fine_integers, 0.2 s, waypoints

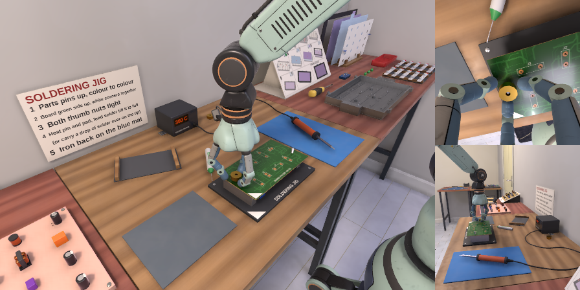R 349 124 884, -1 -2 -100, -79 -62 1, 32, tips 0 -24 147, 21 13 146, -21 12 147. Base. Camera 81 491 1269, 55 -62 -56, -76 -65 -2
34904,12431,88406,28109,-13666,33,3248,0,-2435,14677,2055,1256,14629,-2091,1234,14677,0,0,0

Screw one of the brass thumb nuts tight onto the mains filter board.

34900,12429,88404,29756,-9340,-5,3284,0,-2443,14674,2035,1262,14619,-2065,1244,14663,6,1,0
